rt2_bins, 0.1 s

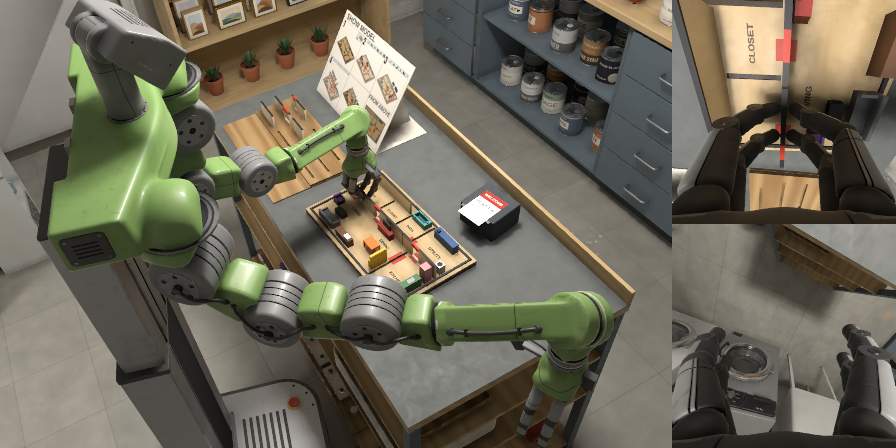R 624 -465 298, 0 0 -100, 76 64 0, 126, tips 18 -74 147, 18 74 147, -18 74 147, -18 -74 147. L 481 371 69, 1 0 -100, -94 -34 -1, 8, tips 18 12 146, 18 -12 146, -18 -13 146, -18 11 147. Base. Camera 244 -926 1353, 8 68 -73, 97 -21 -10

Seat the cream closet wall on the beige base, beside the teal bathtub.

0 128 128 128 128 128 128 0 128 128 128 128 128 128 128 128 128 128 128 128 126 132 134 128 128 128 224 128 128 128 128 128 128 128 128 128 128 128 128 128 128 128
